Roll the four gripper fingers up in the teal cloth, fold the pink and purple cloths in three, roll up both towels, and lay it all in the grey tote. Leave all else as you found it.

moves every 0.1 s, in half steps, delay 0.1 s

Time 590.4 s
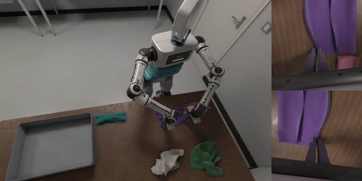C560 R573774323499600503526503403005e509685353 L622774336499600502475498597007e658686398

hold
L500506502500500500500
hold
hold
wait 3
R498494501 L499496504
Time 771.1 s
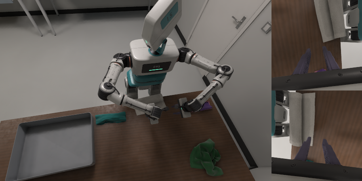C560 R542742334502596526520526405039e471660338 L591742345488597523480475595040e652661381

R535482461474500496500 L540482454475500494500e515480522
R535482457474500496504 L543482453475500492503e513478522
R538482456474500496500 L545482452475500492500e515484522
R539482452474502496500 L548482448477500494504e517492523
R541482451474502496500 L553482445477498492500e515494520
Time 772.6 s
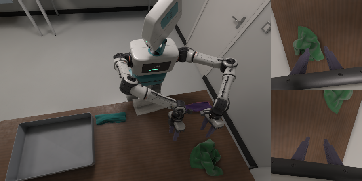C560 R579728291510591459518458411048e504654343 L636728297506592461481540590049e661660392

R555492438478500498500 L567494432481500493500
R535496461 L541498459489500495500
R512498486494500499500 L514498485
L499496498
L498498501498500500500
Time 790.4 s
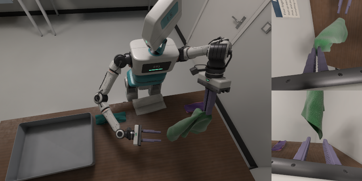C560 R557729291598481494495501400042e454731359 L589641301512581443483559579006e623622391

R530512472498494475500e606524479
R529512476500494477500e605506475
R518508486500496485497e568498482
R507504496
R498502500500500502497
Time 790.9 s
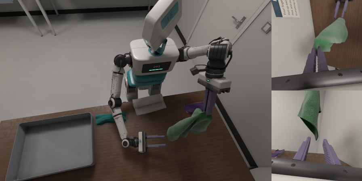C560 R563731287594465500500500400041e474734355 L590641301512581443483559579006e623623391

R498502500
hold
hold
hold
hold
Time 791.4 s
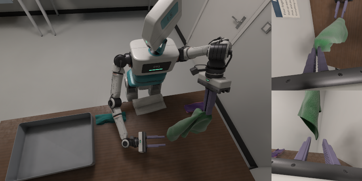C560 R563731287594466500500500400039e474733355 L589641301512581443483559579006e623623391

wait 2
R527490501
R551480501e538508503
R558478500e547508503
R549484500500502500497e538504503
R535488499e529502501
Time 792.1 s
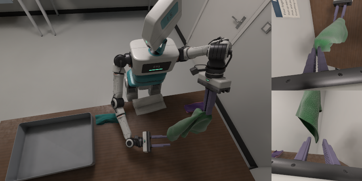C560 R573728287594466500500500400039e482734355 L590641301512581443483559579006e623622391

R523492500e518500501
Re508500500
R504498501
hold
R500500500502500500488
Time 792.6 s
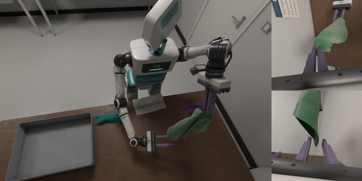C560 R577726287594466499499500400036e485734355 L589641301512581443483559579006e623622391

hold
L500498500
hold
R500500500498500500488
hold
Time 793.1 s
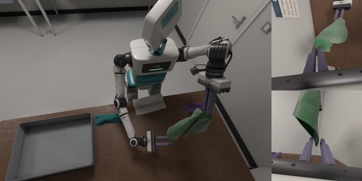C560 R577726287594466499499500400012e485734355 L589641301512581443483559579006e623622391

hold
hold
R500500500500500500494
R500500500500500500494
hold
hold
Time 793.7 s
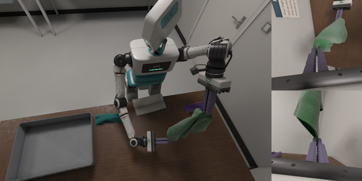C560 R577726287594466499499500400004e485734355 L589641301512581443483559579006e623622391

hold
hold
hold
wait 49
R482490499501500513500 L508506500501502502500
R463480499499500527500 L516512502503504505500
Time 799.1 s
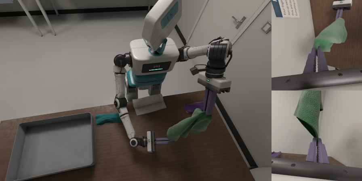C560 R577726287594467499499500400004e482735355 L590641301512581443483559579006e624623391

R455478499498500531500 L520514503503504505500
R457476497498500531500 L517514504503504505500
R459474498498500531500 L518516502503504505500
R461472500498500531500 L517516504503504505500e521506507
R463470501497500528500 L516516504502504507500
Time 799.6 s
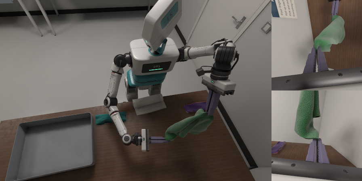C560 R565719286600495499499499400004e461727353 L595645302506583445483555582006e631625392

R465470501495500528500 L514516503502502507500
R468470502495500528500e452442486 L514518503505502505500
R470468503495500528500 L512518503505504505500
R472466503493500527500 L509518504504504507500
R476464506493500527500 L509520504504504507500
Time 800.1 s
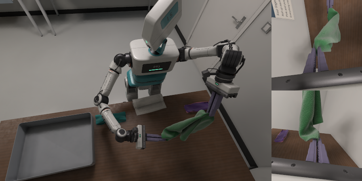C560 R556711287598522498499494400004e449712349 L598650303500585448483551584006e637628393

R480464505492500525500 L507520504502504507500
R480462505492498525500 L505522503502504507500
R480460507489498526500 L505522503504504507500
R480458507489498528500 L507522504504504509500
R482458506489500528500 L504524507504504509500
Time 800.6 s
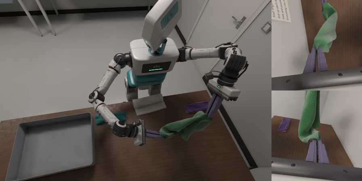C560 R550700288589545495502485401004e447698345 L600656304492587451482548586006e643633393

R484456506487500526500 L504526507504504509500
R482454508487498526500 L502526507504504509500
R482452508487500528500 L502526507504504509500
R484450506487502528500e512434493 L502526507504504509500e519514507
R486450507487502526500 L502528507504506509500e519514507
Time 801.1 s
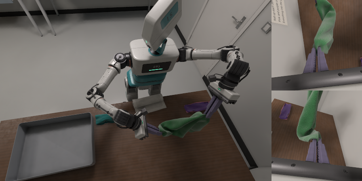C560 R545687290575565488507475404004e449682342 L601663306482587454481543588006e649638394

R486448507485502525500 L500528506504506509500
R486450507485504525500 L499528504506504510500
R488448505485506525500 L499528506505504512500
R490446506486506523500 L497528505503504513500
R492446506486508523500 L495526505503502513500
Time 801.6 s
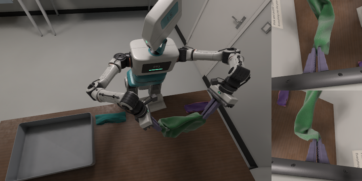C560 R541673292557579476511464407004e455665341 L601671307472586458481538590006e655644395

R494446507486510523500 L491526504505502514500
R496444507483510525500 L483526502504502516500
R499442506482510524500 L479528501504500517500
R502440507482510524500 L475528500506498518500
R504438507482510524500 L471526499505498520500
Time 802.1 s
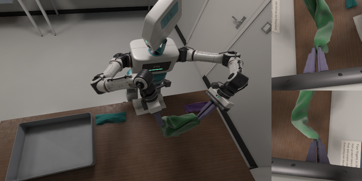C560 R540658294535584459512453413004e466649344 L597678308460583461477532592006e659650395

R506438508482510524500e546430530 L468526498505498522500e512520501
R508438508480512524500e543422542 L466528498505496522500
R508434510479512526500e547422551 L463526499505496522500
R508438508480512524500e550436548 L466524498505496522500
R507462506486508513500 L478514497502496515500
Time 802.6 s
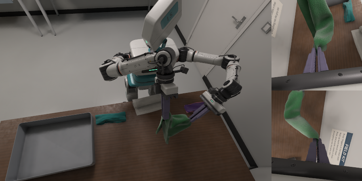C560 R542640296510581442516441421004e480629355 L587686307445575463469522592006e661656394

R502488500
hold
hold
hold
hold
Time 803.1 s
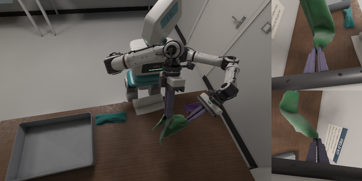C560 R543637296506579439516438423004e481628356 L586687307442573463467521592006e662657394

hold
hold
hold
hold
hold
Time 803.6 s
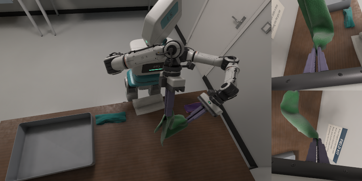C560 R543637296506579439516438423004e481628356 L586687307442573463467521592006e662657394

L500500502500500500509
hold
L500500500
hold
hold
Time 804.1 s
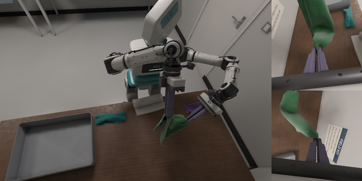C560 R543637296506579439516438423004e481628356 L586687307442573463467521592015e662657394

hold
hold
hold
hold
hold
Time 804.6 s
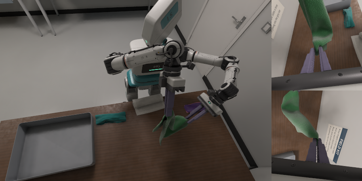C560 R543637296506579439516438423004e481628356 L586687307442573463467521592015e662657394

hold
hold
hold
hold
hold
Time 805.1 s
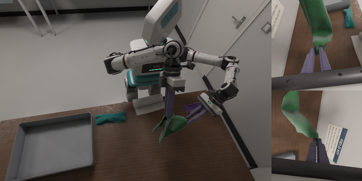C560 R543637296506579439516438423004e481628356 L586687307442573463467521592015e662657394

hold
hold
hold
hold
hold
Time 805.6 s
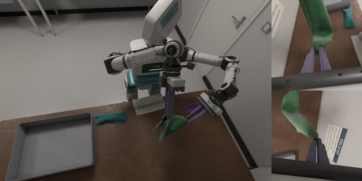C560 R543637296506579439516438423004e481628356 L586687307442573463467521592015e662657394

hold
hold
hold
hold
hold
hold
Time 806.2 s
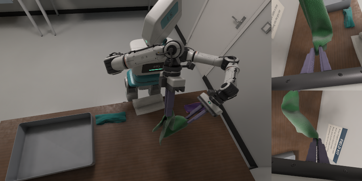C560 R543637296506579439516438423004e481628356 L586687307442573463467521592015e662657394

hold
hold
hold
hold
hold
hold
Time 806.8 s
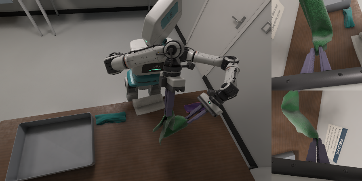C560 R543637296506579439516438423004e481628356 L586687307442573463467521592015e662657394

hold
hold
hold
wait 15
L500500500500500500515
hold
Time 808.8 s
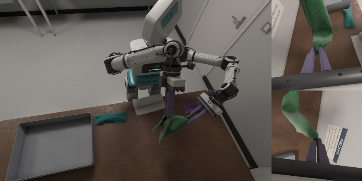C560 R543637296506579439516438423004e481628356 L586687307442573463467521592015e662657394

hold
hold
L500500500500500500514
L502500500
L508500502500500502500
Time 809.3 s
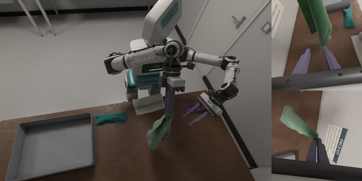C560 R543637296506579439516439423004e481628356 L586687307442573463467521592044e662657394

L515500506499500506500
L522504510499498510500
L532506514499496518500
L537510516498494524500
L539512518495494528500
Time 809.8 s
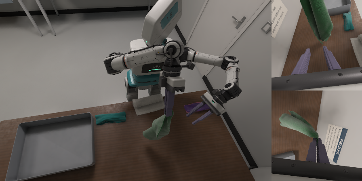C560 R543637296506579439516439423004e481628356 L593688310435564460461517591044e669664402

L532516519497494530500
L523518516497494530500
L513520514495492528500
L503524511496492526500
L498532510496494524500
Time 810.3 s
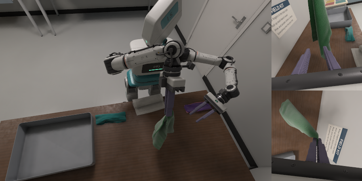C560 R543637296506579439516439423004e481628356 L598693314423543453452509587044e676677415

L494538507494494525500
L494546507492494525500
L496554507492492525500
L496554507492492523500
L499546506493494519500e499544518
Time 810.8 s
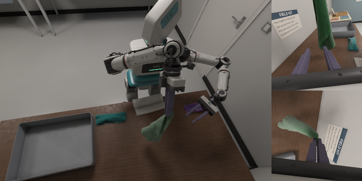C560 R543637296506579439516439423004e481628356 L597706316419521445444503583044e677688423

L497540505494496515500e497548514
L497538505497496514500e493552511
L497526503498496510500e493544511
L500512502e497520505
L500504500500500502500
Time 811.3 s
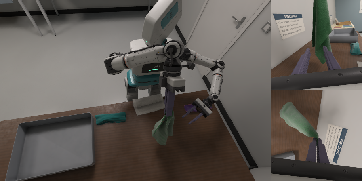C560 R543637296506579439516439423004e481628356 L596714317420511442441500581044e676698426

L500500500
hold
hold
hold
hold
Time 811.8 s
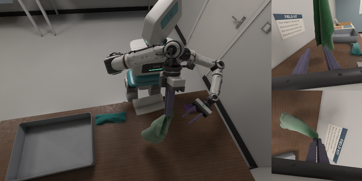C560 R543637296506579439516438423004e481628356 L596714317419510442441500581044e676699426

hold
hold
hold
hold
hold
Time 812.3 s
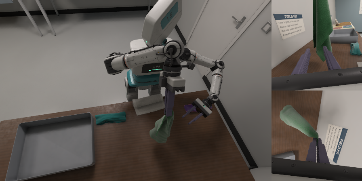C560 R543637296506579439516438423004e481628356 L596714317419510442441500581044e676699426

hold
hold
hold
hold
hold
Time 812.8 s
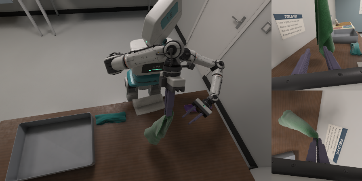C560 R543637296506579439516438423004e481628356 L596714317419510442441500581044e676699426

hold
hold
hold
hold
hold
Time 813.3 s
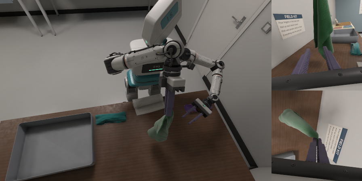C560 R543637296506579439516438423004e481628356 L596714317419510442441500581044e676699426

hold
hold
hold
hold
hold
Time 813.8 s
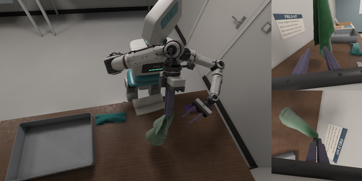C560 R543637296506579439516438423004e481628356 L596714317419510442441500581044e676699426

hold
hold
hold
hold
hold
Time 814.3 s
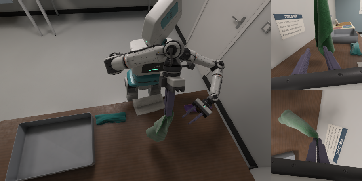C560 R543637296506579439516438423004e481628356 L596714317419510442441500581044e676699426

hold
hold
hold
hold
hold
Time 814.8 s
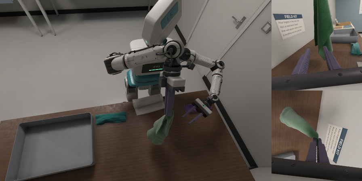C560 R543637296506579439516438423004e481628356 L596714317419510442441500581044e676699426

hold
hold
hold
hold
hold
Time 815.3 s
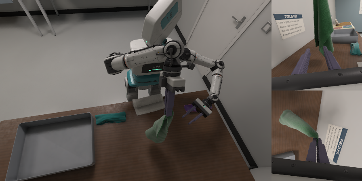C560 R543637296506579439516438423004e481628356 L596714317419510442441500581044e676699426

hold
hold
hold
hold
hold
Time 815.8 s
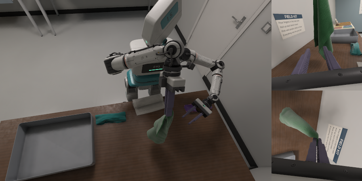C560 R543637296506579439516438423004e481628356 L596714317419510442441500581044e676699426

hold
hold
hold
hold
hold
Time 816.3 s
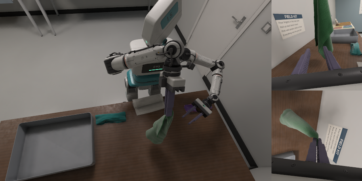C560 R543637296506579439516438423004e481628356 L596714317419510442441500581044e676699426

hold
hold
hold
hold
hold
